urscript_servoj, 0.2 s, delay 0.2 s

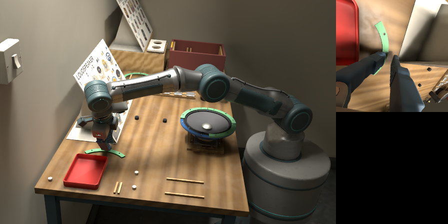R joints -45 61 37 -20 93 -151, 590 440 37, 10 -37 -92, 28 -88 38, 18. Torso joints 15. Base. Camera -15 1319 762, 35 -80 -49, -90 -44 8
servoj([-0.7840, 1.0628, 0.6508, -0.3424, 1.6223, -2.6439])
rq_move(205)
set_torso([0.015])
set_base([0.000, 0.000, 0.0000])

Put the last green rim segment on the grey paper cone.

servoj([-0.7871, 1.0608, 0.6854, -0.3421, 1.5899, -2.6301])
